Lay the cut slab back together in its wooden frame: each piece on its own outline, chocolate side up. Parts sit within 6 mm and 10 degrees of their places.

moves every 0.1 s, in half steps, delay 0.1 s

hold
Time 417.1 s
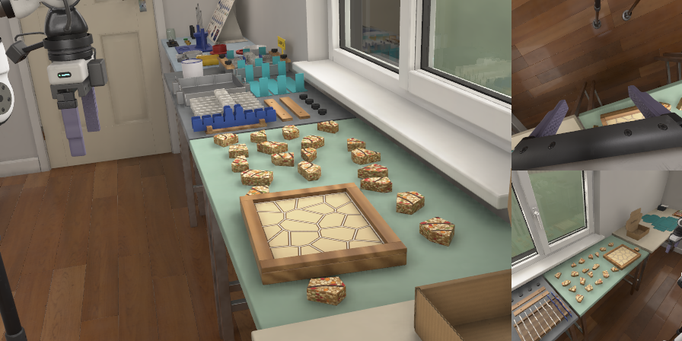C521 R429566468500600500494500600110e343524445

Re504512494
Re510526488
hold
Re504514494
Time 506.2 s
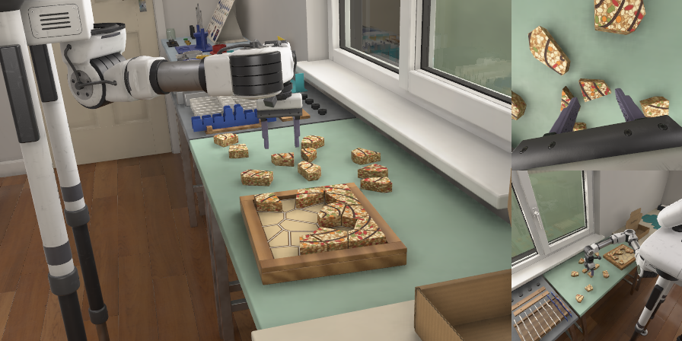C521 R507621604500600499400500505066e496553515

R500512500502500500500
R500524500
R500530498
R500532500
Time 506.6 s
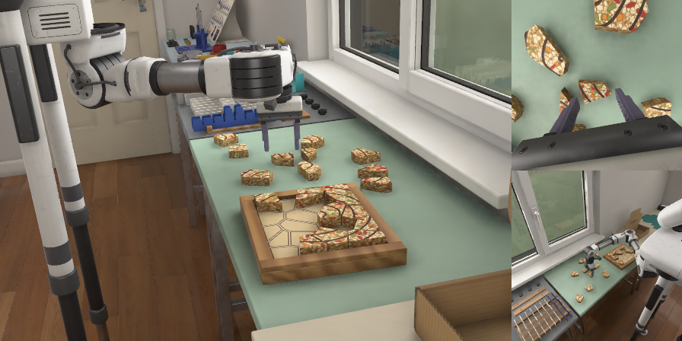C521 R507624604500600500400500505066e496554515

R500524500
R500514500500500500497
hold
R500502500
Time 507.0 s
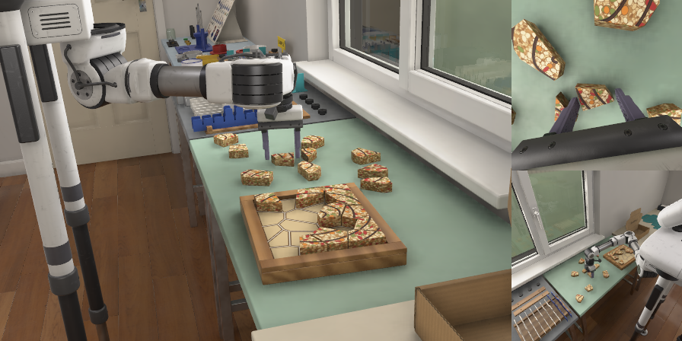C521 R507629604500600500400500505066e496557515

hold
R500500500500500500497
hold
R500500500500500500497
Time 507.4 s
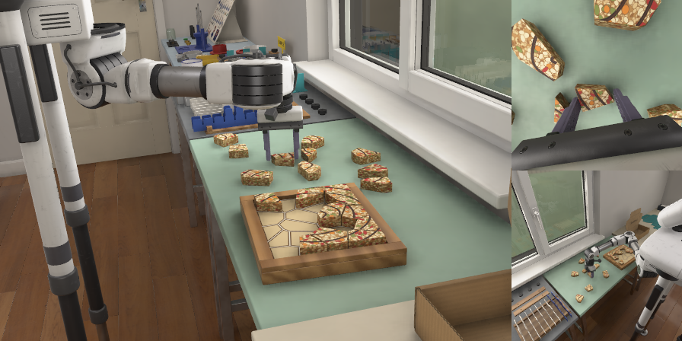C521 R507629604500600500400500505060e496557515

hold
R500500500500500500497
hold
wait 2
R500474500500500500497
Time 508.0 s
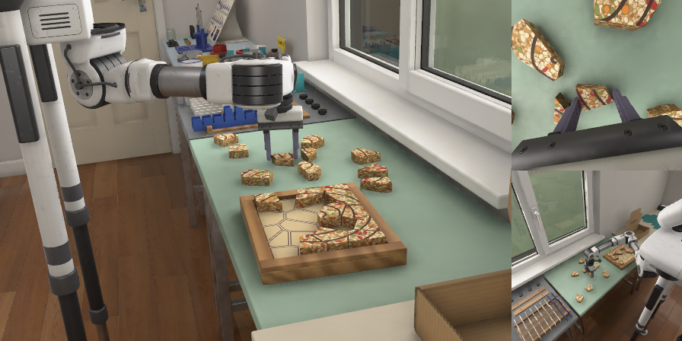C521 R507629604500600500400500505057e496557515

R500446496500498500500e496468494
R500434478500486500500e486458474
R499438456500472500500
R499456432500456500500
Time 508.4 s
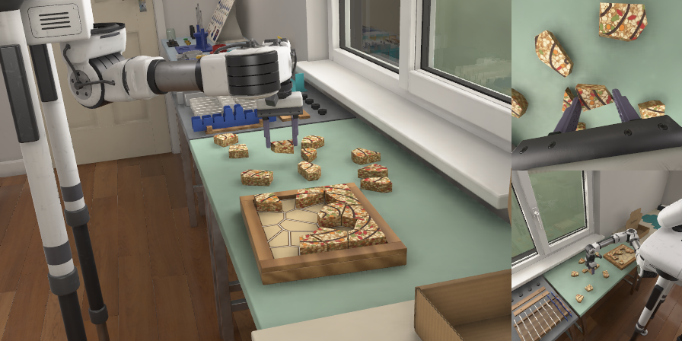C521 R507618600500600500400500497056e494552513

R496476412500442500500
R498490398500434500500e436496415
R498498392500430500500e426500413
R498500392500428500500e420506418
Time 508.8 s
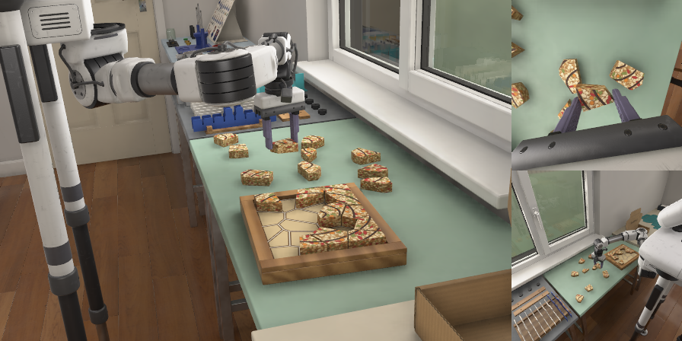C521 R507613581500600500411500455056e483550496

R498502392500428500500e417508426
R496500392498428500500e413510430
R496500390498428500500e413508442
R498500390498428500500e409506446
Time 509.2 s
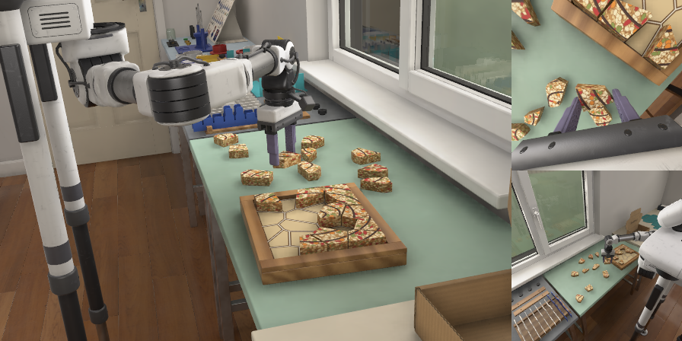C521 R506613557500600501447500415056e465552479

R498500394500430500500e411504456
R496500402500434500500
R496502412498442500500
R499506432498454500500
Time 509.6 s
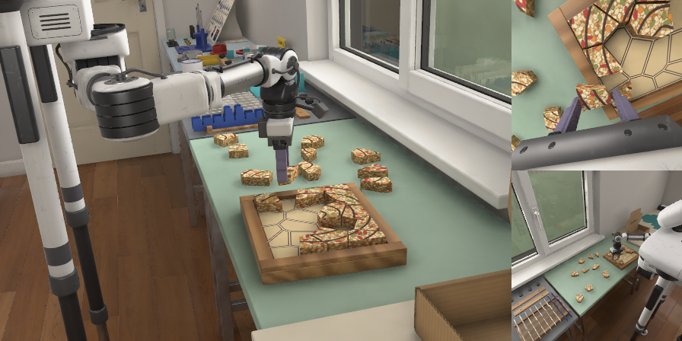C521 R506614533500600501499501400056e442554468

R499512452500466500500
R500510474500482500500e484500496
hold
hold
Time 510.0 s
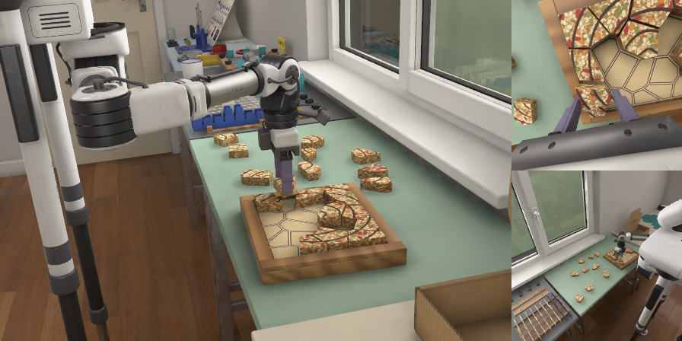C521 R505615526499600501515501401056e437555466

hold
R500504500
R500512502498500498500
R500520502
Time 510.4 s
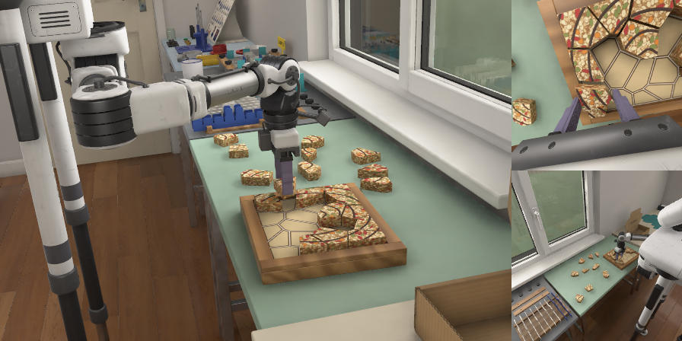C521 R505616526500600500515500401056e437555466

R502526500
R500526500
R500522500
R500516500
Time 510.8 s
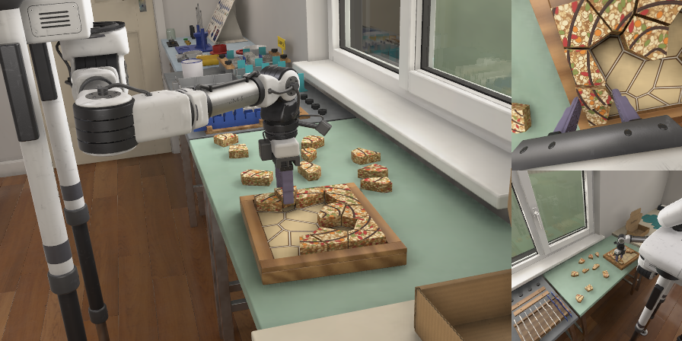C521 R505621526500600500515500401056e438558466

R500508500500500500506
hold
R500500500
hold
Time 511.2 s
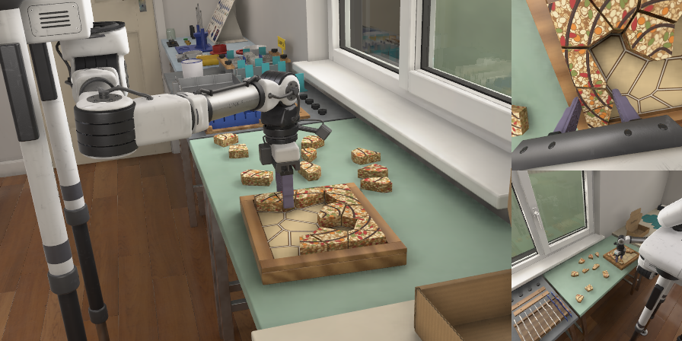C521 R505623526500600500515500401062e438559466

hold
hold
R500482500
R498464504
R492464524500506500500
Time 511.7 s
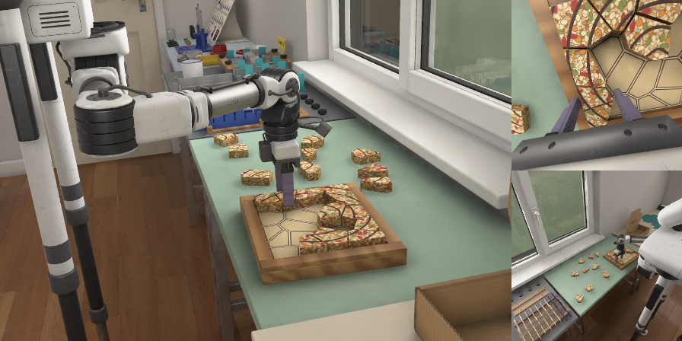C521 R506620526500600499515499401062e438558466

R485474550500512500497e522482506
R476484580500520500500e544482515
R470492605502526500500e564490525
R466496619502530500500
